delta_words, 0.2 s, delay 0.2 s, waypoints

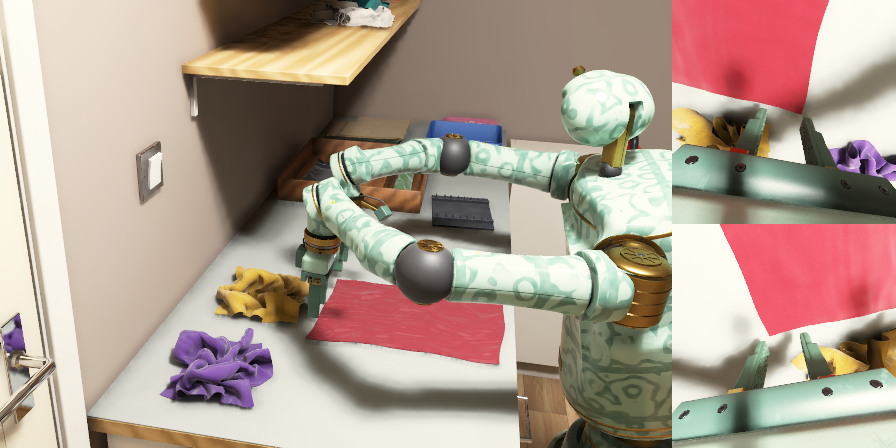R 29 676 1388, -6 100 1, -23 0 -97, 40. L -16 678 1200, -6 100 2, -22 0 -98, 43. Base. Camera 740, 1 39 92, 100 -3 0

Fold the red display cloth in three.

R left 1 down 42 near 1 tipright 2 L left 1 down 41 near 1 tipright 2 B500501500
